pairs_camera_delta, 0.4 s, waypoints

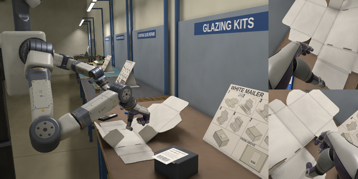R 14 170 1141, -1 95 32, 76 -21 62, 37, tips 15 11 114, 15 83 114, 6 43 75, -10 40 67, -21 39 60. L -123 104 1491, 3 98 18, -95 -3 32, 95, tips 15 8 124, 21 -102 125, 4 -101 126, -12 -103 122, -28 -102 103. Base. Camera 480, -3 -98 -18

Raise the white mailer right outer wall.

R: position x=+15 y=+28 z=-42 rotation rx=-3.2 ry=-14.0 rz=-7.4 grip=-11 thumb thumb_x=+0 thumb_y=+6 thumb_z=-4 index index_x=+0 index_y=-5 index_z=-3 middle middle_x=+0 middle_y=+0 middle_z=-1 ring ring_x=+0 ring_y=+0 ring_z=-1 little little_x=+0 little_y=+0 little_z=+0 | L: position x=+11 y=+3 z=-42 rotation rx=+0.6 ry=+16.8 rz=+3.2 grip=-6 thumb thumb_x=+0 thumb_y=-6 thumb_z=+1 index index_x=+0 index_y=+4 index_z=+1 middle middle_x=+0 middle_y=+1 middle_z=+0 ring ring_x=+0 ring_y=+4 ring_z=+0 little little_x=+0 little_y=+3 little_z=+1 | base forward=+0 left=+0 turn_left=+0.0
